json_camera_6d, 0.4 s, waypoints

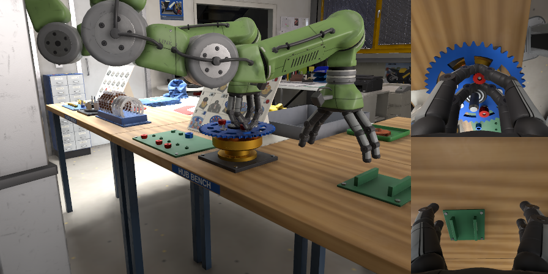R 300 27 761, 4 97 24, -60 -17 78, 126, tips 19 -81 143, 18 80 143, -18 81 143, -18 -81 143. L 115 -36 978, 3 97 24, -87 14 -46, 0, tips 19 3 146, 18 -6 146, -18 -4 145, -18 5 146. Base. Camera 1183, -3 -97 -25
{"right": {"position": [0.300, 0.027, 0.761], "rotation": [-0.799, 0.175, -0.576, -0.601, -0.174, 0.780], "gripper": 0.126, "thumb": [0.019, -0.081, 0.143], "index": [0.018, 0.080, 0.143], "middle": [-0.018, 0.081, 0.143], "ring": [-0.018, -0.081, 0.143]}, "left": {"position": [0.115, -0.036, 0.978], "rotation": [0.484, 0.199, -0.852, -0.874, 0.144, -0.463], "gripper": 0.000, "thumb": [0.019, 0.003, 0.146], "index": [0.018, -0.006, 0.146], "middle": [-0.018, -0.004, 0.145], "ring": [-0.018, 0.005, 0.146]}, "base": [0.000, 0.000, 0.000]}

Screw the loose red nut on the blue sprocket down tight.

{"right": {"position": [0.299, 0.026, 0.761], "rotation": [-0.799, 0.176, -0.576, -0.601, -0.172, 0.781], "gripper": 0.126, "thumb": [0.019, -0.081, 0.143], "index": [0.018, 0.081, 0.142], "middle": [-0.018, 0.081, 0.143], "ring": [-0.018, -0.080, 0.143]}, "left": {"position": [0.114, -0.036, 0.978], "rotation": [-0.398, 0.235, -0.887, -0.917, -0.074, 0.392], "gripper": 0.000, "thumb": [0.019, -0.032, 0.117], "index": [0.018, 0.042, 0.101], "middle": [-0.018, 0.042, 0.101], "ring": [-0.018, -0.043, 0.100]}, "base": [0.000, 0.000, 0.000]}
